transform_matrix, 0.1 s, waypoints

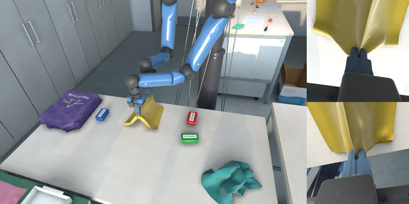R 422 -13 921, 0 0 -100, 60 -80 0, 4. L 564 94 920, 0 0 -100, -60 80 0, 2. Base. Camera 919 925 1713, -38 -68 -63, -84 54 -8
right matrix: 0.799 0.602 0.003 0.422 0.602 -0.799 0.001 -0.013 0.004 0.001 -1.000 0.921; gripper: 0.004
left matrix: -0.797 -0.604 -0.003 0.564 -0.604 0.797 -0.002 0.094 0.004 0.000 -1.000 0.920; gripper: 0.002
base: 0.000 0.000 0.000

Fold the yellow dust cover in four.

right matrix: 0.795 0.606 0.001 0.422 0.606 -0.795 0.003 -0.013 0.003 -0.002 -1.000 0.958; gripper: 0.000
left matrix: -0.795 -0.607 0.001 0.563 -0.607 0.795 -0.002 0.094 0.000 -0.002 -1.000 0.957; gripper: 0.005
